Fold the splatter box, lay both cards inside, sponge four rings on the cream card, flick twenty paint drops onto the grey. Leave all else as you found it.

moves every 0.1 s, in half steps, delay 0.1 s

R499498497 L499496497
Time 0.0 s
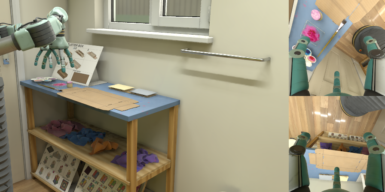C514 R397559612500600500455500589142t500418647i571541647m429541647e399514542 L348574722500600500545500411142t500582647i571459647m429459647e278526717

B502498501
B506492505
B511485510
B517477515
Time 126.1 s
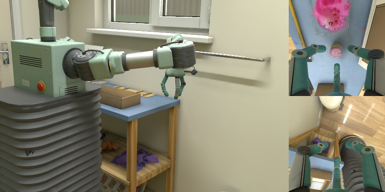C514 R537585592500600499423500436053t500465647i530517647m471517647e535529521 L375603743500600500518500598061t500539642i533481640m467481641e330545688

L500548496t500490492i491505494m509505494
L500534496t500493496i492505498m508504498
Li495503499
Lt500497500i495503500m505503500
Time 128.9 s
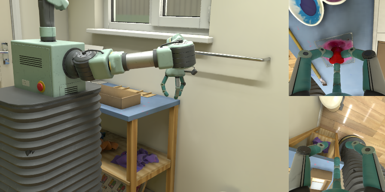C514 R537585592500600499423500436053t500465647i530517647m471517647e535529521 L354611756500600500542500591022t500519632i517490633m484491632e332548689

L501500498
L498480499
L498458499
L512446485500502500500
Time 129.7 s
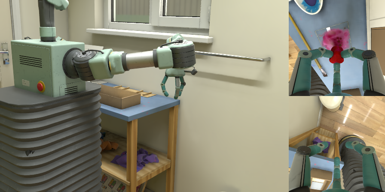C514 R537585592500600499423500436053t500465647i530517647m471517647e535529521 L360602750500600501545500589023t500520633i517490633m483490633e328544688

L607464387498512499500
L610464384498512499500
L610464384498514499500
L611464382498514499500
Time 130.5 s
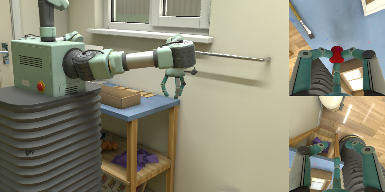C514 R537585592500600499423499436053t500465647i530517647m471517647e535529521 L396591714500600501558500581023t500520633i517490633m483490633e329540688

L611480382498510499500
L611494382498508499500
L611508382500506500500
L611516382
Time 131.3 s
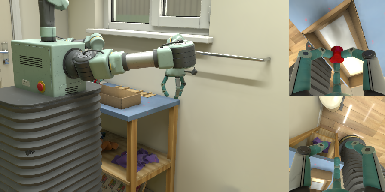C514 R537585592500600499423500436053t500465647i530517647m471517647e535529521 L434593676499600501564500577023t500520633i517490633m483490633e364542692

L617534398
L615534399
L609532403
L590526419
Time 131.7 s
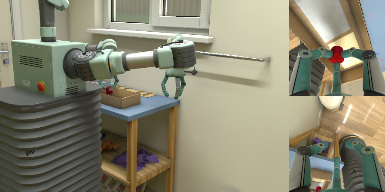C514 R537585592500600499423500436053t500465647i530517647m471517647e535529521 L454599659499600501564500577023t500520633i517490633m483490633e388548687

L567518438
L538510463
L515504482499500497500
hold
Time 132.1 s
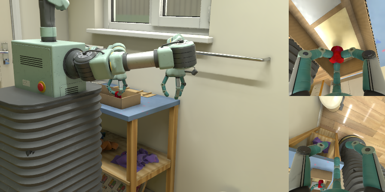C514 R537585592500600500423499436053t500465647i530517647m471517647e535529522 L465602649499600501564500577023t500520633i517490633m483490633e403551680

hold
hold
hold
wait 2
L496498500
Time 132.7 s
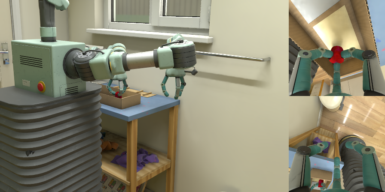C514 R537585592500600499423499436053t500465647i530517647m471517647e535529521 L466602649500600500564500577023t500520633i517490633m483490633e403551680

hold
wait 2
L497516501
L499536502500502500500
L501552503
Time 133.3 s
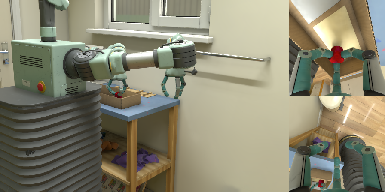C514 R537585592500600499423499436053t500465647i530517647m471517647e535529521 L466603649500600500564500577023t500520633i517490633m483490633e403552680

L501554503
L499538502
L498516499e500524496
L499490497e503504497
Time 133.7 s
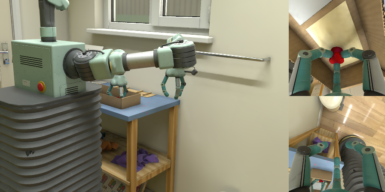C514 R537585592500600499423499436053t500465647i530517647m471517647e535529522 L466611650499600500565500576023t500519632i517490633m484490633e403557679

L499468497
L491458505
L479460515
L460472531
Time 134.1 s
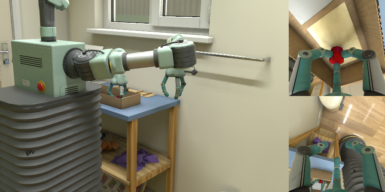C514 R537585592500600499423499436053t500465647i530517647m471517647e535529522 L466608650500600500565500576023t500520633i517490633m483490633e403556679

L446484543
L449504542
L460522530
L479538515
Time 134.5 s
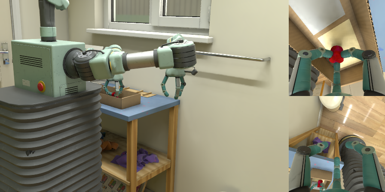C514 R537585592500600499423500436053t500465647i530517647m471517647e535529522 L459605656500600500565500576023t500520633i517490633m483490633e395553684

L491542505
L498530499
L498512499
L499484497
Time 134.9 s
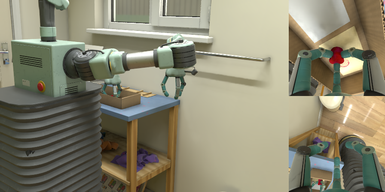C514 R537585592500600500423500436053t500465647i530517647m471517647e535529521 L457611657500600500565500576023t500519632i517490633m484490633e392557685

L498458499
L488440508
L469434524
L436438552
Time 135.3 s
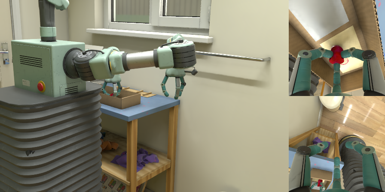C514 R537585592500600499423499436053t500465647i530517647m471517647e535529522 L457607658500600500565500576023t500520633i517490633m483490633e392554685

L409444574e398466535
L389446592e377466535
L381446600e371462529
L379450605e365466520
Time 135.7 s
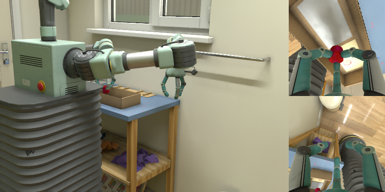C514 R537585592500600500423500436053t500465647i530517647m471517647e535528521 L444597668500600500565500576023t500520633i517490633m483490633e378547690

L382456608500498500500e367464510
L381466612500496500500e374472502
L380474614
L379484618500494500500
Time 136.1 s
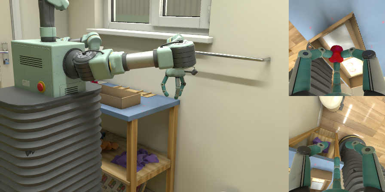C514 R537585592500600500423500436053t500465647i530517647m471517647e534529521 L425590686500600500564500577023t500520633i517490633m483490633e355542693

L379496618502492501500
L381512617502490501500
L382522615502488501500
L382528615500486500500
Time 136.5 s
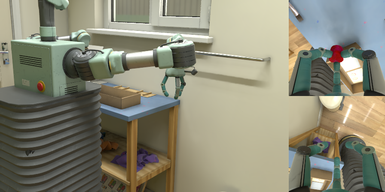C514 R537585592500600499423500436053t500465647i530517647m471517647e535529521 L405589706500600500561500579023t500520633i517490633m483490633e337539690

L382532615500486500500
L382532615502486501500
L383534613502486501500
L383534613502486501500
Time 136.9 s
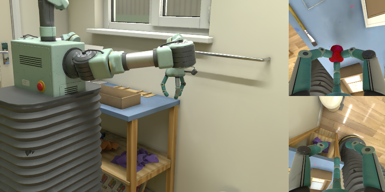C514 R537585592500600499423500436053t500465647i530517647m471517647e535529521 L386594725500600499555500584023t500520633i517490633m483490633e326541687

L383532613502484501500
L385530612502486501500
L392526606502486501500
L411530585502490501500
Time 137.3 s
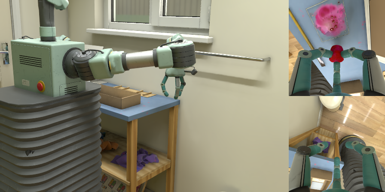C514 R537585592500600499423500436053t500465647i530517647m471517647e535529521 L367600744500600499547500588023t500520633i517490633m483490633e325543687

L435538561502492501500
L466548532
L489550511
L500538500
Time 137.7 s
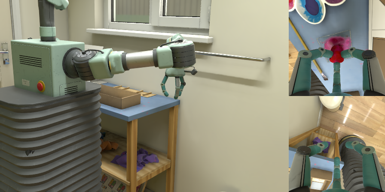C514 R537585592500600499423500436053t500465647i530517647m471517647e535529521 L354607756501600499543500590023t500520633i517490633m483490633e332545689

hold
hold
hold
hold
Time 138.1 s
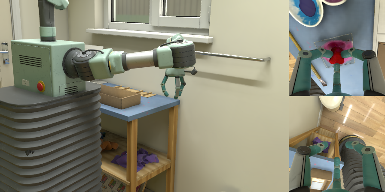C514 R537585592500600500423500436053t500465647i530517647m471517647e535529521 L354611757500600500543500590023t500519632i517490633m484490633e333548689

hold
L499478497
L499456497
L512444485500496500500
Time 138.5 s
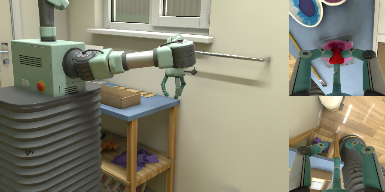C514 R537585592500600499423500436053t500465647i530517647m471517647e535529521 L354611757500600500543500590023t500519632i517490633m484490633e333547689

L535446466500490500500
L566456440500480500500
L592464420500470500500
L610466406500464500500
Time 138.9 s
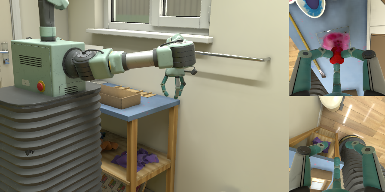C514 R537585592500600499423500436053t500465647i530517647m471517647e535529521 L359603753500600500538500592023t500520633i517490633m483490633e329543688

L617464398500460500500
L620462397500458500500
L621462395498458499500
L620464397498458499500
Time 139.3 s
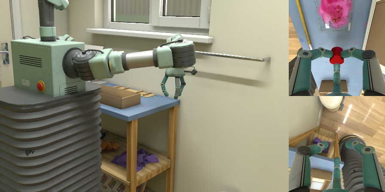C514 R537585592500600499423500436053t500465647i530517647m471517647e535529521 L377598737500600501517499598023t500520633i517490633m483490633e327542687

L620464397498458499500
L620464397498460499500
L621464395498460499500
L621472395498464499500
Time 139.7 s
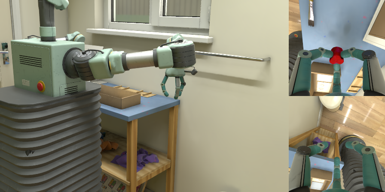C514 R537585592500600499423499436053t500465647i530517647m471517647e535529521 L398592721500600501494499600023t500520633i517490633m483490633e335542690

L621480395500468500500e599516515
L621496395500476500500e610522511
L621506395500482500500
L621516395498486499500
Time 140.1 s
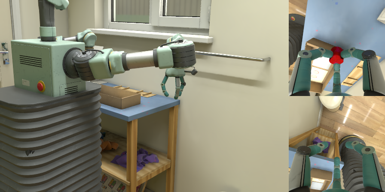C514 R537585592500600499423500436053t500465647i530517647m471517647e535529521 L418589703499600501475499597023t500520633i517490633m483490633e350543692

L621522395499488497500
L620526397499492497500
L618530396501494498500
L616532395
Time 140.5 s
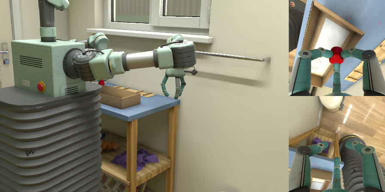C514 R537585592500600499423500436053t500465647i530517647m471517647e535529521 L439592686500600500468500595023t500520633i517490633m483490633e370547692

L616534395
L613534398
L607532402
L588526418
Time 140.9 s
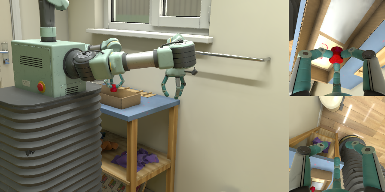C514 R537585592500600499423500436053t500465647i530517647m471517647e535529521 L459598669499600501467499594023t500520633i517490633m483490633e392552685

L565520438
L538510463
hold
hold
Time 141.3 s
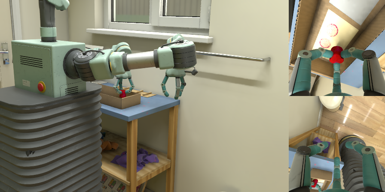C514 R537585592500600499423499436053t500465647i530517647m471517647e535529521 L472602658499600501467499594023t500520633i517490633m483490633e406554678

L498498499
hold
hold
L498510499
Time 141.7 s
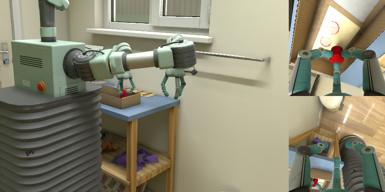C514 R537585592500600499423500436053t500465647i530517647m471517647e535529522 L473602657500600501467499594023t500520633i517490633m483490633e406554678

L498522499
L496536499
L496540499
L496540499498500499500
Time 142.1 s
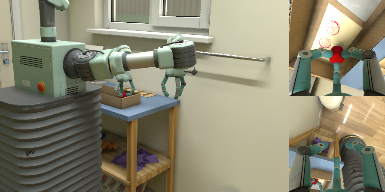C514 R537585592500600499423500436053t500465647i530517647m471517647e535529521 L473606657500600501467499594023t500520633i517490633m483490633e406556677

L498534499
L498524499
L498510499
L499488497
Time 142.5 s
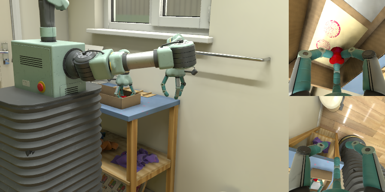C514 R537585592500600500423500436053t500465647i530517647m471517647e535529521 L473611657500600500467500594023t500519632i517490633m484490633e405561677

L498468499
L490458505
L477460515
L460470531
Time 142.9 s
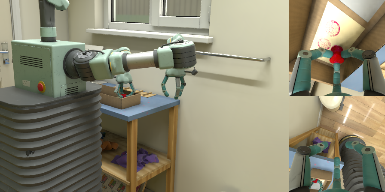C514 R537585592500600499423499436053t500465647i530517647m471517647e535529522 L472607658500600500467500594023t500520633i517490633m483490633e406558677

L446484543
L449504542
L460524530
L479538515
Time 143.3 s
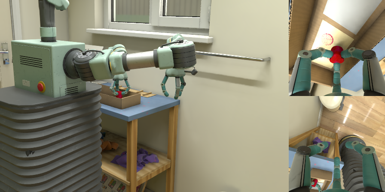C514 R537585592500600499423500436053t500465647i530517647m471517647e535529522 L465606664500600500467500594023t500520633i517490633m483490633e398556682

L491542505
L498530499
L499512497
L499484497
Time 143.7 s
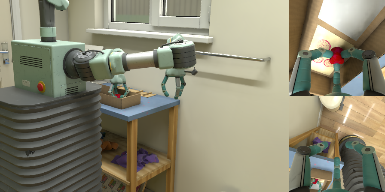C514 R537585592500600500423500436053t500465647i530517647m471517647e535529521 L464611665500600500467500594023t500519632i517490633m484490633e396560683

L499460497
L489442506
L470436521
L441440548
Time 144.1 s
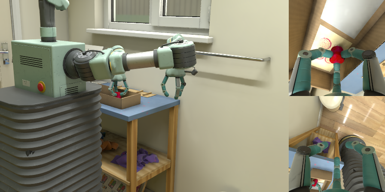C514 R537585592500600499423499436053t500465647i530517647m471517647e535529521 L463606665500600500467500594023t500520633i517490633m483490633e396557683

L414446572
L395448588
L385448595
L384450598500502500500
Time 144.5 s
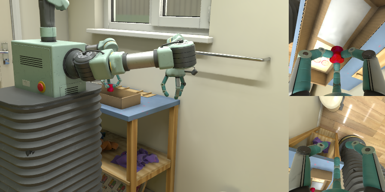C514 R537585592500600499423500436053t500465647i530517647m471517647e535529521 L450597677500600500467500594023t500520633i517490633m483490633e383550689

L381456600500506500500
L380464603500508500500
L379472605500510500500
L377482606499512502500
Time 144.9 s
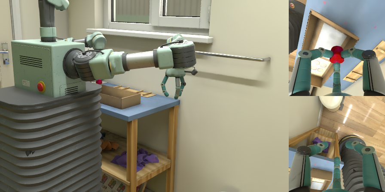C514 R537585592500600500423500436053t500465647i530517647m471517647e534529521 L430590694501600500470500595023t500520633i517490633m483490633e363544692

L377492606501516503500
L377508606502522501500
L379522605502530501500
L380534603500534500500
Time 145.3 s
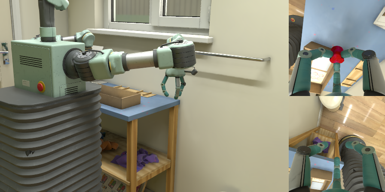C514 R537585592500600500423500436053t500465647i530517647m471517647e534529521 L410590712500600500479500598023t500520633i517490633m483490633e345540692

L383538602500538500500
L380540603502538501500
L383538600502538501500
L393538593502534501500
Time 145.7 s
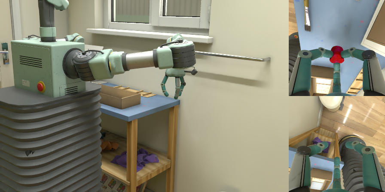C514 R537585592500600499423500436053t500465647i530517647m471517647e535529521 L391596729500600499500501600023t500520633i517490633m483490633e333541689

L407538579502530501500
L433544555502522501500
L460550531502514501500
L482550512
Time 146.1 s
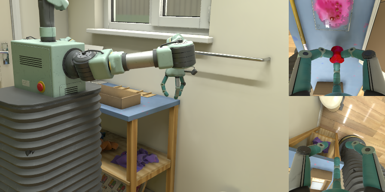C514 R537585592500600499423500436053t500465647i530517647m471517647e535529521 L376603742500600499517501599023t500520633i517490633m483490633e330543688

L495546502
L499530497
L501516498
hold
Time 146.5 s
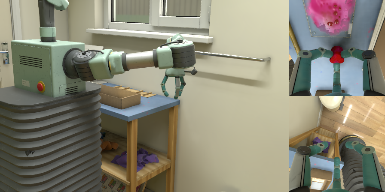C514 R537585592500600499423500436053t500465647i530517647m471517647e535529521 L375611743500600500518500598023t500520633i517490633m483490633e330547688

hold
L499500497
hold
Lt500501500i500500499m500500499
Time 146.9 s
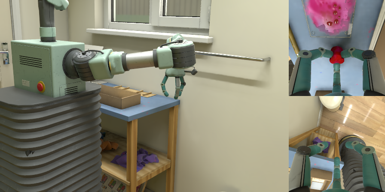C514 R537585592500600499423500436053t500465647i530517647m471517647e535529521 L375611743500600500518500598023t500520633i517490633m483490633e330547688

Lt500505500i504498500m496498500
Lt500510501i508495500m492495500
Lt500510500i509495500m491495500
Lt500508500i508495499m492495499
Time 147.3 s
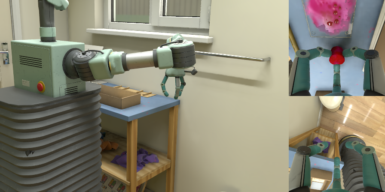C514 R537585592500600499423500436053t500465647i530517647m471517647e535529521 L375611743500600500518500598035t500526633i522488633m479487633e330547688

Lt500503500i504498500m496498500
L501484498t500501500
L503464497
L496446499501502498500
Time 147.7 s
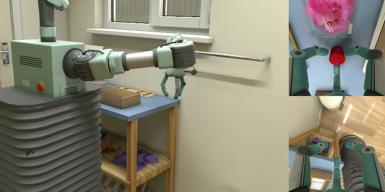C514 R537585592500600499423500436053t500465647i530517647m471517647e535529521 L375610743500600500518500598047t500532633i527484633m473484633e330547688

L482438497501508498500
L451444498500516500500
L418454500500526500500
L390468502500536500500
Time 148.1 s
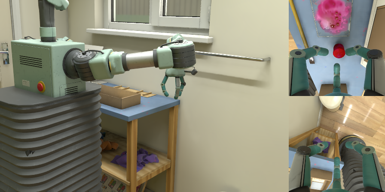C514 R537585592500600499423500436053t500465647i530517647m471517647e535529521 L371601743500600500524500597047t500532633i527484633m473484633e328543688

L372484503500542500500
L365498505500544500500
L362512506500546500500
L369522506500544500500
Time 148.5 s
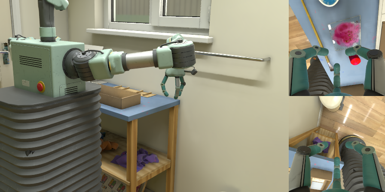C514 R537584592500600499423500436053t500465647i530517647m471517647e535529521 L350599744500600500545500589047t500532633i527485633m473484633e316541683

L377528506500540500500
L402538504500532500500
L437546501500522500500
L470544499
